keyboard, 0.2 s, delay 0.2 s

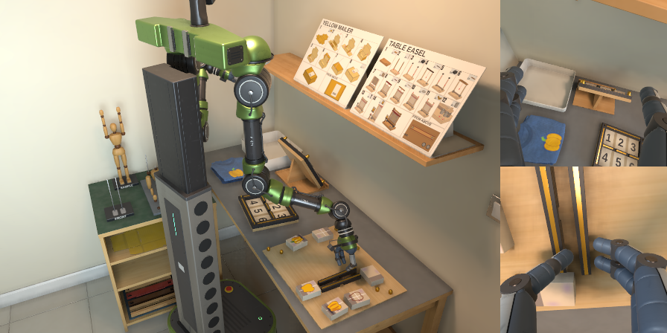R 342 1202 1260, 0 100 0, -43 0 90, 23, tips 0 -20 145, 12 19 147, -12 19 146. L -53 688 2036, 74 55 38, 52 -11 -85, 126, tips 0 75 145, 12 -74 147, -12 -74 147. Base. Camera 1268, -2 50 87, 100 3 0

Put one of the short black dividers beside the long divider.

R> f11 x1
